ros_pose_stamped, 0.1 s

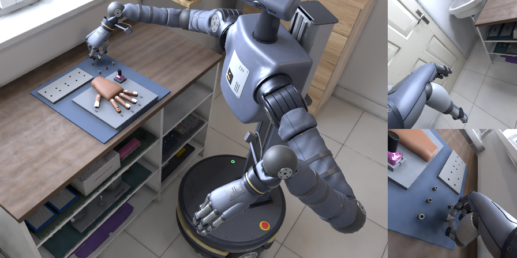R 520 -518 28, 8 -14 -99, 87 49 0, 1, tips 18 34 106, 19 56 108, 6 43 67, -10 40 60, -21 40 54. L 350 458 232, 0 0 -100, -100 0 0, 96, tips 15 12 123, 21 -106 124, 4 -106 125, -13 -107 122, -28 -104 102. Base. Camera 622 866 1032, -27 -63 -73, -95 31 8
right_pose: {position: {x: 0.5199, y: -0.5178, z: 0.0282}, orientation: {x: 0.505, y: 0.859, z: -0.041, w: 0.072}}
right_gripper: {position: 0.0010}
right_thumb: {thumb_x: 0.0176, thumb_y: 0.0338, thumb_z: 0.1064}
right_index: {index_x: 0.0188, index_y: 0.0564, index_z: 0.1084}
right_middle: {middle_x: 0.0060, middle_y: 0.0433, middle_z: 0.0675}
right_ring: {ring_x: -0.0100, ring_y: 0.0403, ring_z: 0.0602}
right_little: {little_x: -0.0212, little_y: 0.0399, little_z: 0.0544}
left_pose: {position: {x: 0.3505, y: 0.4578, z: 0.2320}, orientation: {x: 0.707, y: -0.707, z: 0.000, w: 0.000}}
left_gripper: {position: 0.0960}
left_thumb: {thumb_x: 0.0150, thumb_y: 0.0120, thumb_z: 0.1231}
left_index: {index_x: 0.0211, index_y: -0.1057, index_z: 0.1242}
left_middle: {middle_x: 0.0040, middle_y: -0.1062, middle_z: 0.1253}
left_ring: {ring_x: -0.0125, ring_y: -0.1069, ring_z: 0.1215}
left_little: {little_x: -0.0281, little_y: -0.1044, little_z: 0.1022}
base: {forward: 0.0000, left: 0.0000, turn_left: 0.000}

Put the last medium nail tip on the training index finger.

right_pose: {position: {x: 0.5190, y: -0.5109, z: 0.0581}, orientation: {x: 0.509, y: 0.857, z: -0.042, w: 0.072}}
right_gripper: {position: 0.0000}
right_thumb: {thumb_x: 0.0176, thumb_y: 0.0375, thumb_z: 0.1043}
right_index: {index_x: 0.0187, index_y: 0.0521, index_z: 0.1059}
right_middle: {middle_x: 0.0060, middle_y: 0.0433, middle_z: 0.0654}
right_ring: {ring_x: -0.0101, ring_y: 0.0414, ring_z: 0.0579}
right_little: {little_x: -0.0206, little_y: 0.0395, little_z: 0.0536}
left_pose: {position: {x: 0.3505, y: 0.4582, z: 0.2318}, orientation: {x: 0.707, y: -0.707, z: 0.000, w: 0.000}}
base: {forward: 0.0001, left: 0.0000, turn_left: 0.000}
